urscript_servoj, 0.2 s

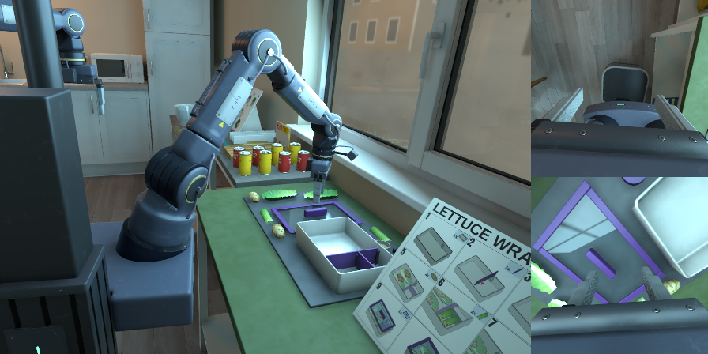R joints 41 21 -28 90 2 53 52, 254 -613 110, 0 0 -100, -88 47 0, 66. L joints -37 13 -2 91 -16 88 37, 368 82 344, 0 0 -100, 0 -100 0, 110. Torso joints 481. Base. Camera -677 -254 530, 92 -18 -35, -18 -98 5
servoj([0.7093, 0.3657, -0.4840, 1.5673, 0.0281, 0.9262, 0.9084]) # right
rq_move(101) # right
servoj([-0.6430, 0.2212, -0.0274, 1.5909, -0.2781, 1.5389, 0.6539]) # left
rq_move(0) # left
set_torso([0.481])
set_base([0.000, 0.000, 0.0000])

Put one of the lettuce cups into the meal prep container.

servoj([0.6630, 0.4434, -0.3864, 1.4543, -0.0337, 0.9780, 0.8660]) # right
set_base([0.000, 0.000, 0.0001])
